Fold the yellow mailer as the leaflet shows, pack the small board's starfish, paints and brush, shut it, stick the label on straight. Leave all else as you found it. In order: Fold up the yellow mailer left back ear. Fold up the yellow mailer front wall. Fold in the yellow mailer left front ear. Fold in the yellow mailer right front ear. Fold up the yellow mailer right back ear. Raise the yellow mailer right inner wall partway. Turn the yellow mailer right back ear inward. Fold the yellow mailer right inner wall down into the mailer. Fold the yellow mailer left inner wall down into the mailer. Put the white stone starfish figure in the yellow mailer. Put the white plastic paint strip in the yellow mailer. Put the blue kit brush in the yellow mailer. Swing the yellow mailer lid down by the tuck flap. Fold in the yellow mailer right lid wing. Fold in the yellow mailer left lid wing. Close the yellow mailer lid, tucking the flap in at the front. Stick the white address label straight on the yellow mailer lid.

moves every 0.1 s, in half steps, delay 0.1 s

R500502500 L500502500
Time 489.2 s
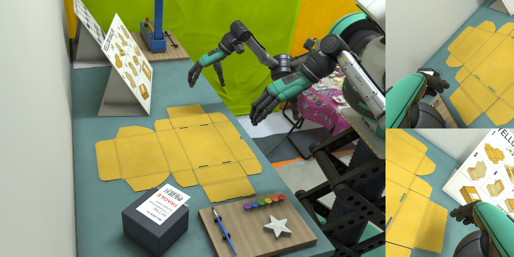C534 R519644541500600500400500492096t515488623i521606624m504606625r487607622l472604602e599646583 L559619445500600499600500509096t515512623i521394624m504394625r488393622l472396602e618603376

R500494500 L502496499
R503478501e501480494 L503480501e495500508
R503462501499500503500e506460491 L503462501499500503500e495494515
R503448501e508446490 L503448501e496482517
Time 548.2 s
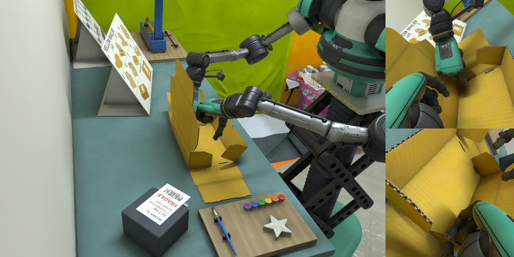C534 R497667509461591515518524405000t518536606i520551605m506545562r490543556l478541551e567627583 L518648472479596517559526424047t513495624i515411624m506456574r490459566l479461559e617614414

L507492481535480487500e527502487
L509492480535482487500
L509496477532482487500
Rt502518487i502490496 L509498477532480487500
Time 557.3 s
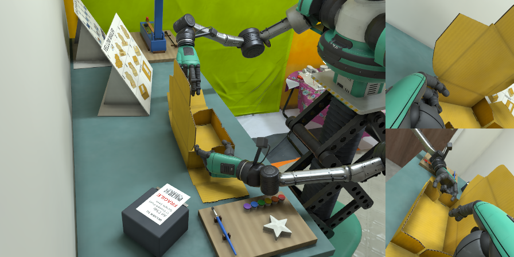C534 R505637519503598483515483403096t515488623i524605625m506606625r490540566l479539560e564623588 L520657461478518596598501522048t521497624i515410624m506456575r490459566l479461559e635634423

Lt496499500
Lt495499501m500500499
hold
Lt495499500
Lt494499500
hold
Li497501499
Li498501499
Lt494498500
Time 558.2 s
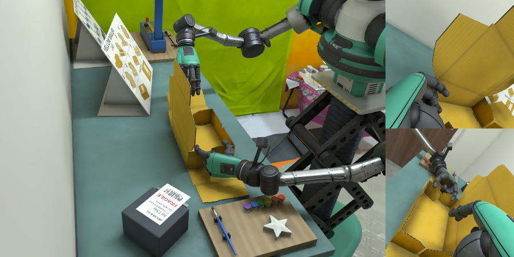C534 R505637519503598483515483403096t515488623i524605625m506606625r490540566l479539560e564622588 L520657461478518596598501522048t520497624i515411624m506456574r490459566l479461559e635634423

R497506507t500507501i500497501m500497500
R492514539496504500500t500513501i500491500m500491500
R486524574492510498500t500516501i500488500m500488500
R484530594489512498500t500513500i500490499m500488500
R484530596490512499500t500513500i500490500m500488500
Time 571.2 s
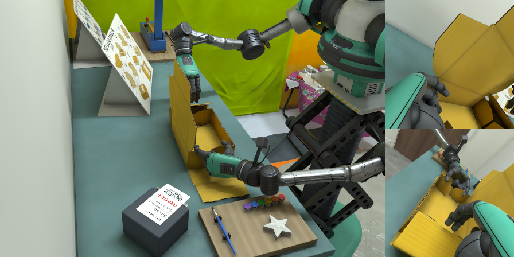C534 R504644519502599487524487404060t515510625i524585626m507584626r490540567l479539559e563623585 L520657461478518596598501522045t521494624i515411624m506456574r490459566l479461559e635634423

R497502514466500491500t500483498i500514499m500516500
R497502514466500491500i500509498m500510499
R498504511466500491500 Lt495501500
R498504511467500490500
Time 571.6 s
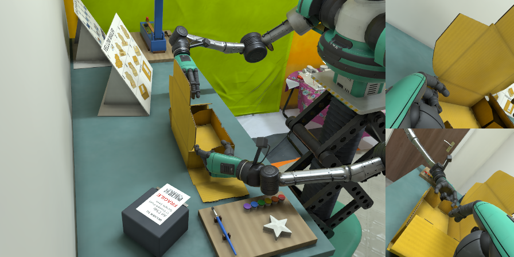C534 R504644521508592462522461411096t515489623i524604625m507605626r490540567l479539559e567627586 L520657461478518596598501522045t520494624i515411624m506456575r490459566l479461559e635634423

R496504512466500488500 Lt495501499
R497506514465502489500 Lm500500499
R498508511466502491500 Li497500500
R498508508466500491500
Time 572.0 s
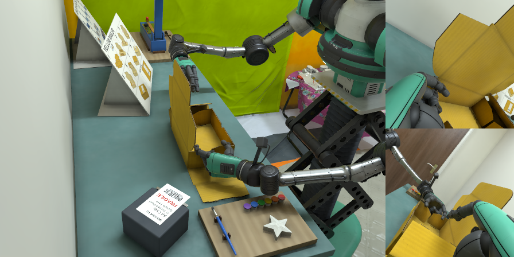C534 R504643523514579440518438423096t515488623i524602626m507606625r490540567l479539559e569629585 L520657461478518596598501522045t521494623i515411624m506456575r490459566l479461559e635634423

R499512506469500492500 Lt495502500
R499520503470500493500
R503540491478500495500 Lt495502500
R510568467491500497500 Lt495502500
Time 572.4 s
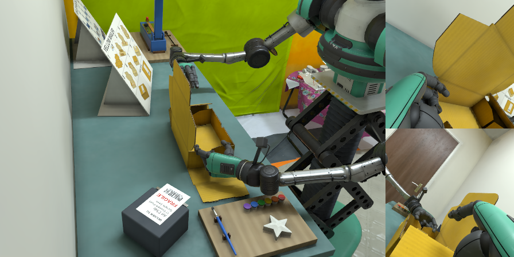C534 R504645524518561423514421440096t515488623i524602626m507606625r490540567l479539559e570631582 L519657461478518596598501522045t521494623i515411624m506456574r490459566l479461559e635634423

R511562457496500498500
R509522459 Lt495503500m499500500
R505490468
R505486475506500501500
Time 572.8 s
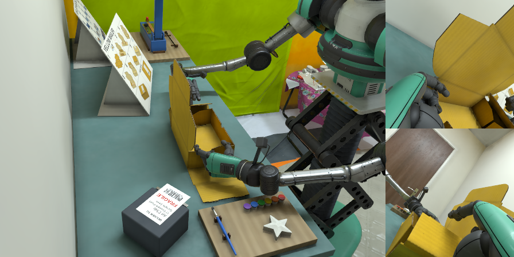C534 R506654516519556419513417445096t515488623i524602626m507606625r490540567l479539559e570632577 L519657461478518596598501522046t520495623i515411624m506456574r490459566l479461559e635634423

R505492478508500502500 Lm500500501
R505492478508500502500
R505494478508500502500 Li497499499
R505496475508500502500t500502501 Lt492502500
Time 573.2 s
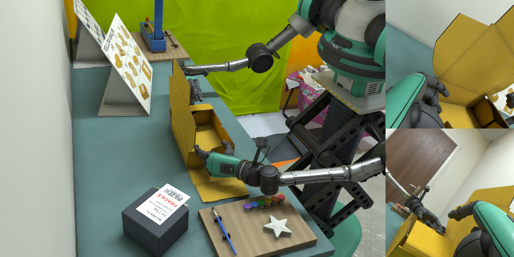C534 R508651512518560422514420441096t515486622i524602626m507606625r490540567l479539559e572633576 L519657461478518596598501522047t521496623i515411624m506457575r490459566l479461559e635634423

R505498475508500502500 Lm501500500
R505500475508500502500 Lt492502500
R504502481508500502500i500497500m500494500 Lt491502500
R501506487506500501500i500492500m500488500 Lt495502500
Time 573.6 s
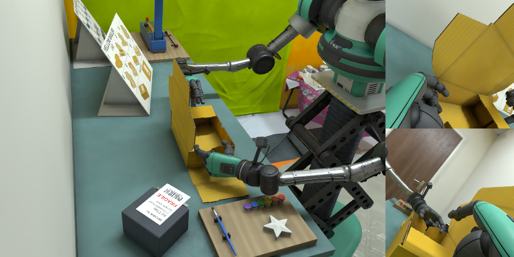C534 R509650507517565426515424436096t515485622i524602626m507606625r490540567l479539559e573634576 L519657461478518596598501522047t519496624i515411624m506456575r490459566l479461559e635634423

R500508496506500501500t501503501i500492499m500487500 Lt493502500
R498508497508500502500m500487500 Lt494502500m500500499
R500508496508500502500i500494499m500488500 Lt493502499
R499510498508500502500t500502501i500489500m500489500 Lt493502499i498499500
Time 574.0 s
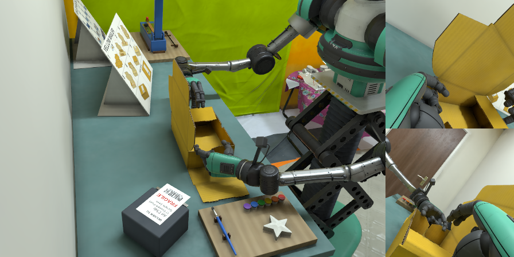C534 R509651506517570430516428432091t515486622i523592625m507592625r490540567l479539559e573634576 L519657461478518596598501522048t519496624i515411624m507456575r490459566l479461559e635634423

R499512498508500502500t500512503i500497500m500499500r500500499
R499512498508500502500i500501500r500500498l500501499
R499512498508500502500t500514503i500499500m500499500r500500497l500501498 Li498500500m499500500
R499510498508500502500t500512502
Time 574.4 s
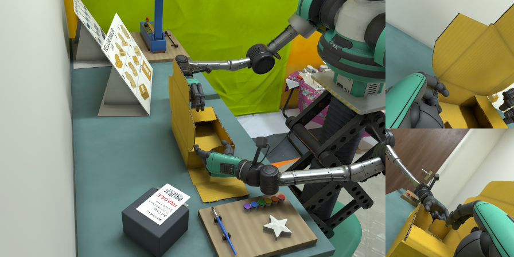C534 R509652506515574435517433428081t515490624i523586625m507585625r490540566l478539559e573634576 L519657461478518596598501522047t519496624i515410624m507456574r490459566l479461559e635634423

R499510498508500502500r500501498
R499512498508500502500
R499510498506500501500
hold
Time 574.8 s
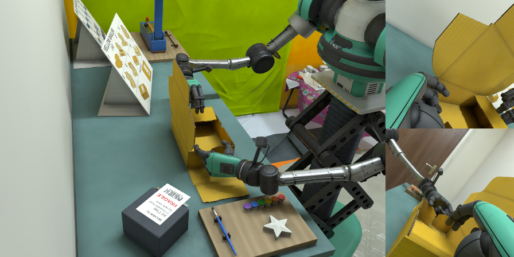C534 R509654507514579440518438423071t515497625i523583625m507582625r490541563l478540557e573634577 L519657461478518596598501522048t519496624i515410624m506456574r490459566l479461559e635634423

Rt500507501i500498500m500498500 Lt492503499
R500504496 Lm501500501
Ri500498500 Li498501499
Lt494503500
hold
R500506496503500501500 Lt494503500
R501510497506500501500 Lt496503499i498499500
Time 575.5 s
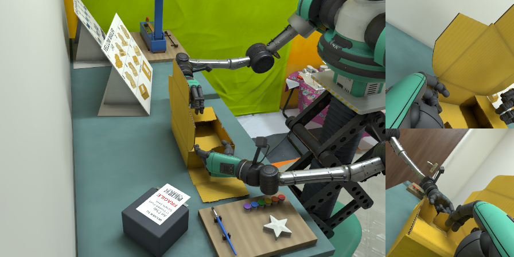C534 R509654507514580441518439423067t515498625i523581626m507581625r490541563l478540557e573634578 L519657461478518596598501522047t519496624i515412624m507456575r490459566l479461559e635634423

R499512498507500500500
R499512498508500502500 Lm500500499
R499512498508500502500t501505500i500498500m500499500
R500512500507500503500 Lt494503500
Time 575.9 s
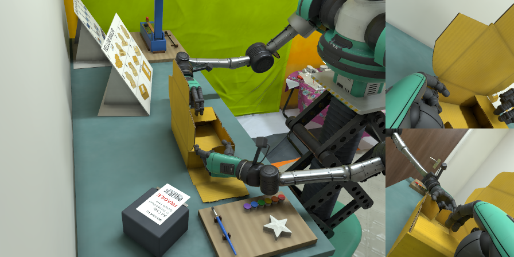C534 R509656507513583446519444419065t515501625i523581626m507580625r490541563l478540557e573634578 L519657461478518596598501522048t521497623i515411624m507456575r490459566l479461559e635634423

R498510501507500515500t501504500m500498500l501500499e504504517 Lm499501500
R498510501505502530500t501505500i500498500m500497500
R496508500503502538500i500498500 Lt491501500
R496508500503502538500t499505500i500497500m500498500 Li497499500
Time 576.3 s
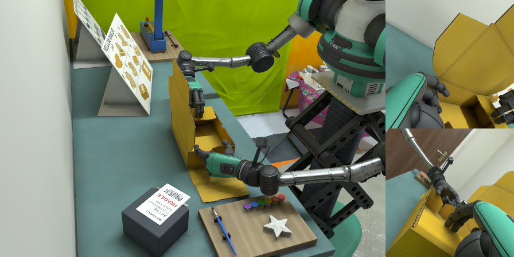C534 R508658508503587450524451416060t516504625i523579626m507579625r490541563l479540557e574635581 L519657461478518596598501522049t521498624i515411624m506457574r490459566l479461559e635634423

R497514499509504532500t499505500i500497500m500498500 Lt491500500
R502520499518506524500i500497499m500497499 Lm500499500
R503522501525508520500t500505499i500496499m500497499
R503518501528510518500m500497499 Lt493502499m501499500
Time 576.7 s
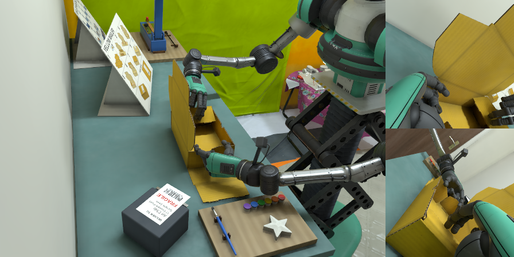C534 R507660508481588457532464412052t515509625i523576625m507576625r490541563l479540557e579638585 L519657461478518596598501522048t519496624i515410624m506457574r490459566l479461559e635634423

R503514501527510516500t500504499i500496500m500496500
R501510502525510513500t500505499i500495500m500495500
R501510502523510509500t500505500i500494500m500495500 Li498501499
R501508502520510506500t500505500i500494500m500495500
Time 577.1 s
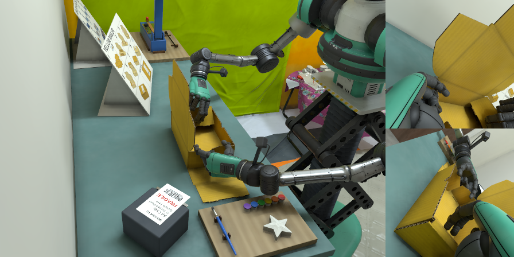C534 R507662509468592476528486405043t515514624i523573625m507571624r490541563l479540557e580638588 L519657461478518596598501522048t519496624i515410624m507456574r490459566l479461559e635634423

Rt500504500i500493500m500496500
Rt500504500i500493500m500496500 Li497500500
Rt500504499i500493499m500495499 Lt492502500
Rt500504500i500493499m500495500 L497504499500500500500
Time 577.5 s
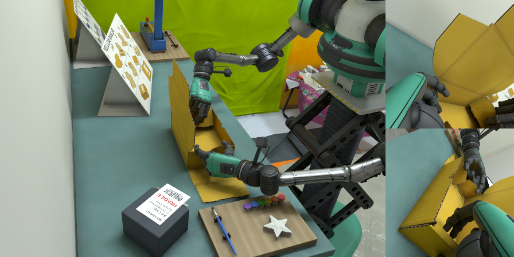C534 R508663510465593486524495403033t516519624i524569626m507566624r490541563l479540557e580638589 L519657461478518596598501522047t520496624i515411624m507456574r490459566l479461559e635634423

Rt500504500i499493499m500496500 Lm499501500
R499502498t500505500i499494499m500496500 L500506500t494501500i498500500
Rt500507499i499493499m499495499 Lt495500499
Rt500509498i500493499m499495499 Lt496499499
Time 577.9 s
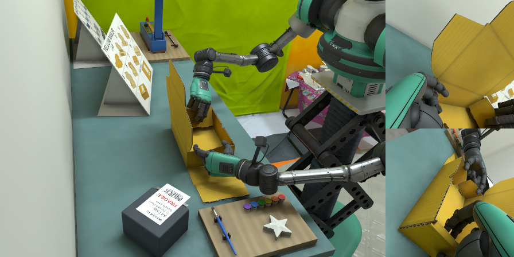C534 R508663510465593486524495403026t516522624i523564625m507562625r490541563l479540557e580638589 L519656461478518596598501522050t516498624i513410624m506457574r490459566l479461559e635634423

Rt500511498m500495499r500500499 Li500501500
Rt500512498i500494499m500495499l500500499 Lt496499500
Rt501513498i499494499m500495499 L504514500m500499500
R502502499503502501500t501515497i499494499m500494499 L509522499502498499500i500501500
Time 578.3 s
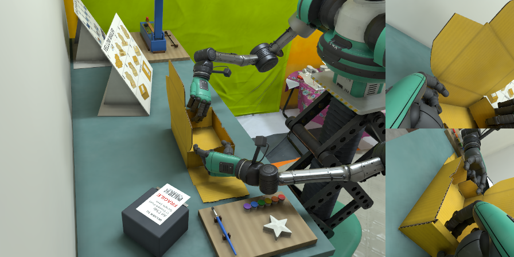C534 R507663510465593486524495403018t515525624i524559625m506557624r490541562l479540556e580638589 L519656461479518596598501522049t516498623i514410624m506457574r490459566l479461559e635634423

R500504500506502501500t501516496i499494499m500494498r500500499 L510524501502498496500t496499500m501499500
R500504500507502503500t502517495i499494498m500493497 L508522502t494499500i499502500
R499506498508502502500t502517495i499494498m499492496l500500499 L504520500t494500500
R501512497513502501500t502516495i499494498m499492496 Lt493501500
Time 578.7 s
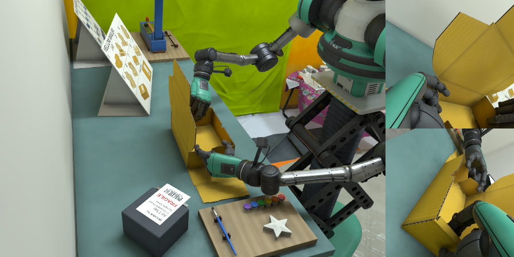C534 R507663511463592490523498403008t515531623i523554624m506553624r490541561l479540556e579637589 L520657461478517596597500522047t520495624i516411624m506456574r490459566l479461559e636634423

R500514496514502503500t502516495m499492497r499501499 Lt493502499
Rt503518495i499495499m499491497
R500508500496498498500t503519494i499494498m499491496 Lt491503499i497500499m499501500
R499506503481492493500t503521493i499493498m499490495r500500499l500501499 Lt492504499
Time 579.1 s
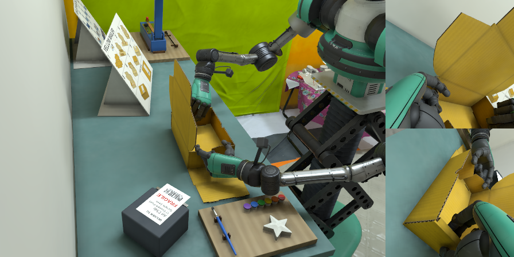C534 R507664511461592497521506403004t514532623i523551624m506551624r490541560l478540555e578637588 L520657461478517596597500522045t521494624i516411624m507456574r490459566l479461559e636634423

R497504507471488492500t504522492m500489495 Lt491504499
R498502508467486490500t504523491i498492497m501489494 Lt491504499
R498502508467486490500t504524491m501487493 Lt491505500i496499500
R498502508466486491500i497489496m498486492r500501499 Lt494505500
